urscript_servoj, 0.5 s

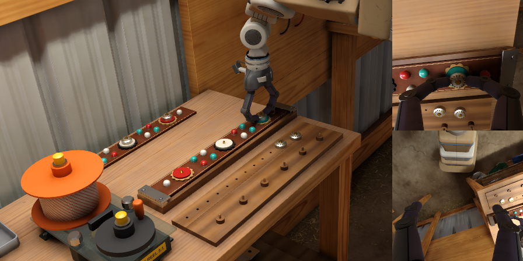R joints 136 -11 -98 91 -70 44 107, 284 16 303, 0 0 -100, 0 100 0, 126, tips 0 -74 146, 0 74 147. L joints 93 22 -127 56 -60 21 -120, 493 334 35, 0 0 -100, 36 -93 0, 23, tips 0 21 130, 0 -19 130. Torso joints 579. Base. Camera -618 887 717, 83 -28 -49, -37 -92 -11
servoj([2.3667, -0.1919, -1.7131, 1.5910, -1.2223, 0.7621, 1.8649]) # right
rq_move(0) # right
set_thumb([0.000, -0.074, 0.146]) # right
set_index([0.000, 0.074, 0.147]) # right
servoj([1.6257, 0.3906, -2.2193, 0.9803, -1.0502, 0.3691, -2.1009]) # left
rq_move(208) # left
set_thumb([0.000, 0.021, 0.130]) # left
set_index([0.000, -0.019, 0.130]) # left
set_torso([0.579])
set_base([0.000, 0.000, 0.0000])

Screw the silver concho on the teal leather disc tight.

servoj([2.3675, -0.1948, -1.7162, 1.5844, -1.2225, 0.7651, 1.8602]) # right
servoj([1.6434, 0.3821, -2.2808, 0.9979, -0.9989, 0.4021, -2.4930]) # left
rq_move(241) # left
set_thumb([0.000, 0.006, 0.122]) # left
set_index([0.000, 0.004, 0.117]) # left
set_base([0.000, 0.000, 0.0001])
